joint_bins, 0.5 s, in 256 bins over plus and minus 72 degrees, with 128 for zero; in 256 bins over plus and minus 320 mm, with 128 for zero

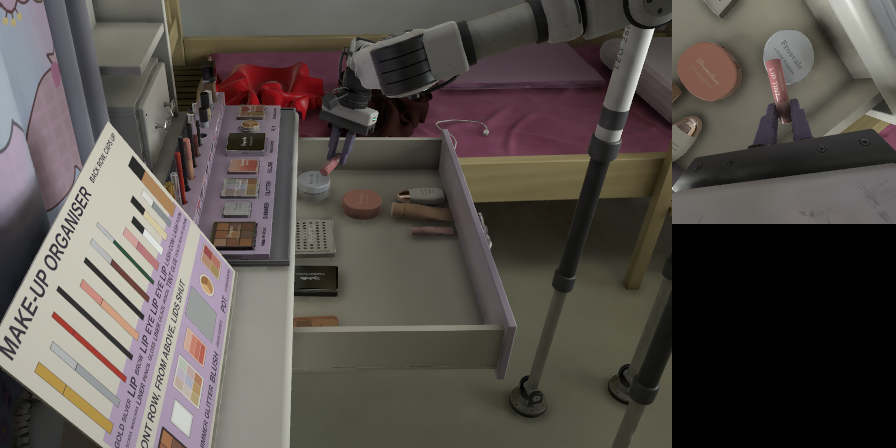R joints 2 73 109 91 123 82 24, 614 -357 65, 27 13 -96, 79 -60 14, 18. Torso joints 668. Base. Camera 884 899 804, -17 -80 -58, -98 20 2

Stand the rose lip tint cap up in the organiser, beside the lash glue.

131 120 117 119 120 145 76 32 128 128 128 128
